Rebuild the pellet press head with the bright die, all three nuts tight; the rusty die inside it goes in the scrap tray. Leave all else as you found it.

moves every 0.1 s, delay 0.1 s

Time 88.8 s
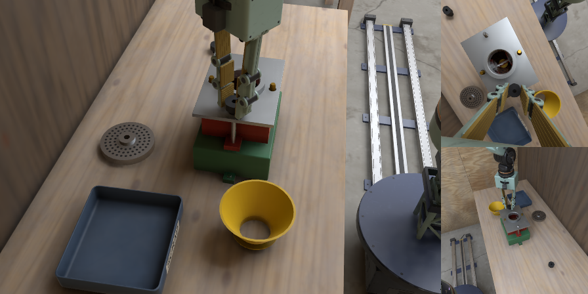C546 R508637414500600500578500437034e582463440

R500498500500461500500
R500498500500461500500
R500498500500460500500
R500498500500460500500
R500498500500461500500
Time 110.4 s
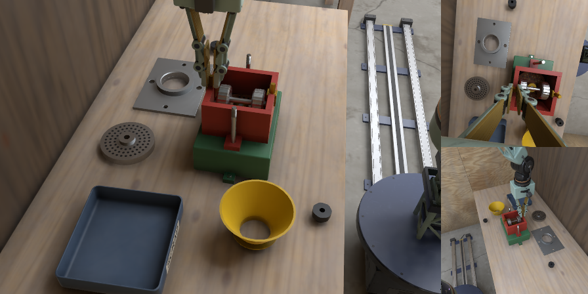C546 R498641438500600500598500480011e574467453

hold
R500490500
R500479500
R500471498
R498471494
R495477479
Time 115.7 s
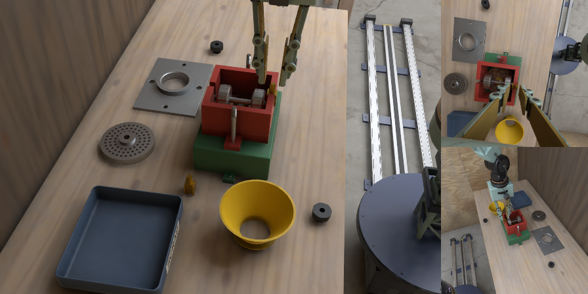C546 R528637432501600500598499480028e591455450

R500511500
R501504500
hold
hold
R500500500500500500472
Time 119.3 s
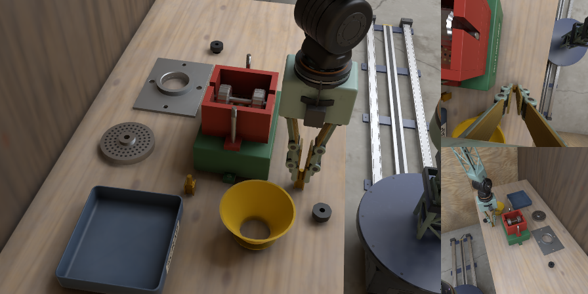C546 R543672402500600500598500480011e576475419

hold
hold
hold
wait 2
R500491500
R500480500
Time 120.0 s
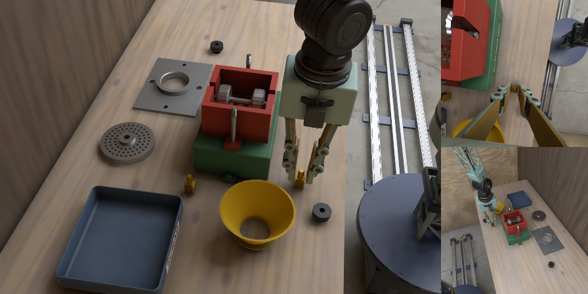C546 R543672402500600500598500480024e577475420

R500467501
R500460500500500500540
R500454500500500500540
R500453500501500500540
R499459502501500499540
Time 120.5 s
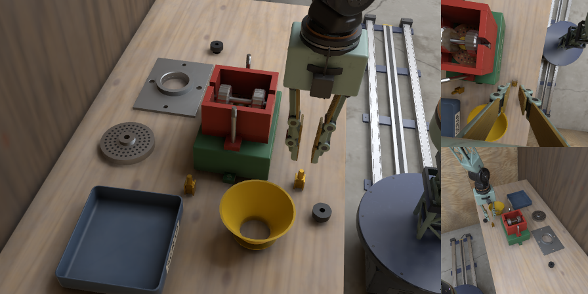C546 R543651402499600500598501480038e592460428

R496467505500500499540
R486473515500500499540
R477477526500500499540
R469483534500500499540
R467488537501500500540
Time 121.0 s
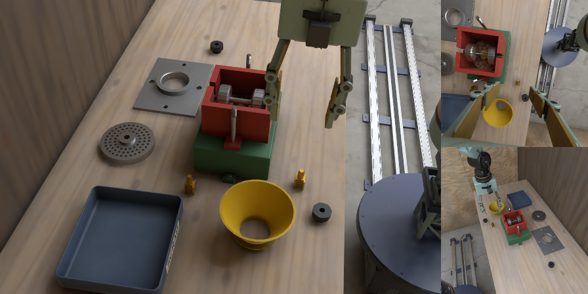C546 R536635410500600499598500480101e597454440

R466493538501500500540
R466496539501500500535
R466502538
R469507534
R479511524
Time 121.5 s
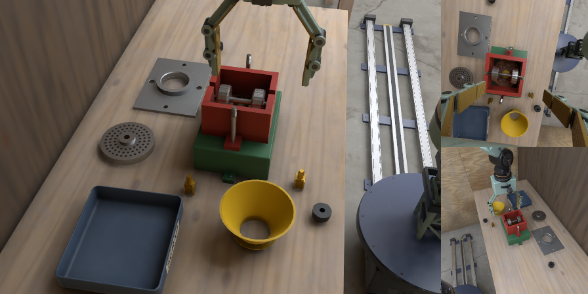C546 R518632430502600498598498481158e587457451

R488513514
R496509505
hold
hold
R500500500501500501500
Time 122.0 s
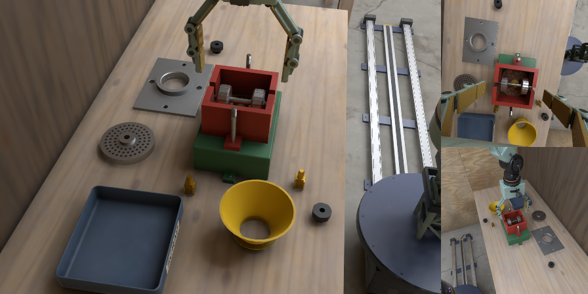C546 R513636435501600499598499480158e584459452

hold
R500501500
R500506500
R500513500
R499521500
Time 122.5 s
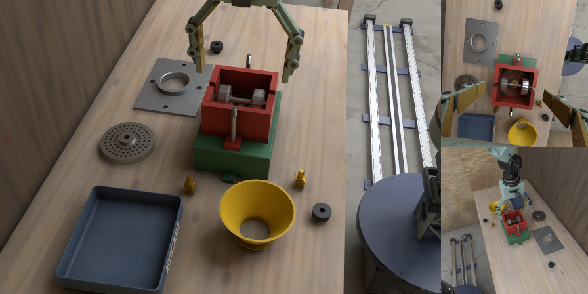C546 R513638435500600500598500480158e582461451

R499525500
R500526500
R501524500
R500517500
R500511500
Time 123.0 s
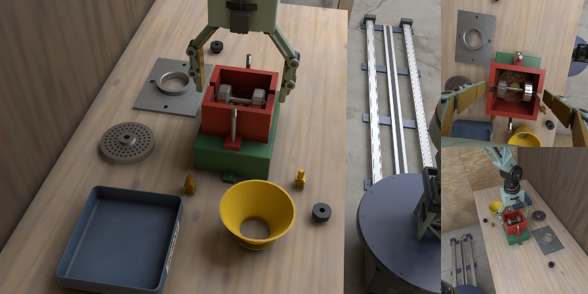C546 R513651435501600500598499480158e574467449

R500505500
hold
hold
R500499500500500500460
R500500500500500500460
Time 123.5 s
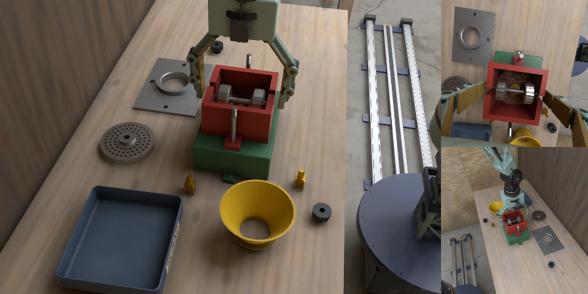C546 R513653435500600500598500480158e573468449

R500500500500500500460
R500500500500500500460
R500500500500500500460
R500500500500500500490
R500500500500500500490
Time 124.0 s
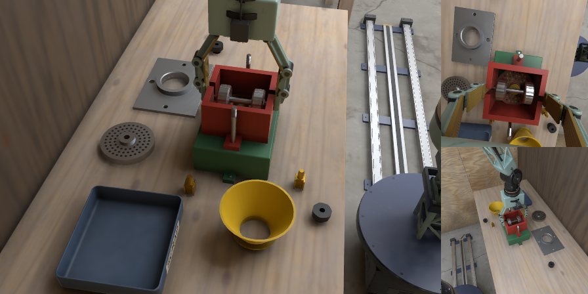C546 R513653435500600500598500480138e573468449

R500500501500500500490
hold
hold
hold
R500500500500500500500
hold
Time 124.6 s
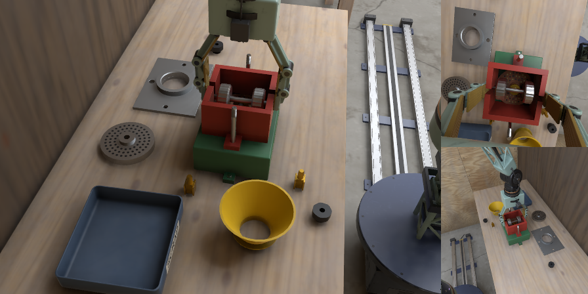C546 R513653435500600500598500480138e573468449

hold
R500492500
R499482500
R499468500
R500457500
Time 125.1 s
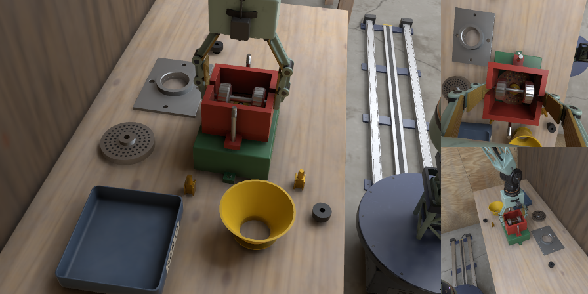C546 R513650435501600500598499480138e576465450

R500447500
R499448500
R499452500
R500459501
R503462508
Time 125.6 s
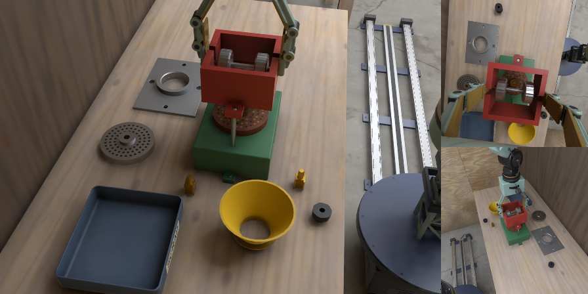C546 R513628435501600500598499480138e591455454

R505467517
R510475532
R514480544
R516486551
R516491552
